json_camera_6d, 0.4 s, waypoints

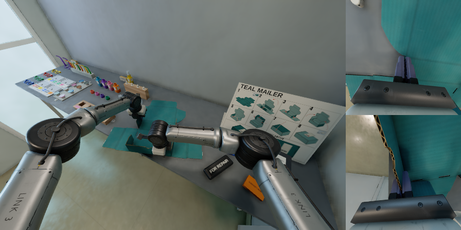R -54 184 576, 0 68 74, 13 -73 67, 2. L -204 12 741, 3 51 86, 99 9 -9, 3. Head 0 47. Camera 1351, 0 -68 -73
{"right": {"position": [-0.054, 0.184, 0.576], "rotation": [-0.992, -0.093, 0.088, 0.128, -0.731, 0.670], "gripper": 0.002}, "left": {"position": [-0.204, 0.012, 0.741], "rotation": [0.127, -0.856, 0.501, 0.991, 0.093, -0.094], "gripper": 0.003}, "head": [-0.001, 0.821]}

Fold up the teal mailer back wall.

{"right": {"position": [-0.054, 0.184, 0.575], "rotation": [-0.991, -0.098, 0.092, 0.135, -0.724, 0.676], "gripper": 0.000}, "left": {"position": [-0.211, 0.014, 0.720], "rotation": [0.128, -0.855, 0.503, 0.991, 0.093, -0.093], "gripper": 0.006}, "head": [0.002, 0.821]}
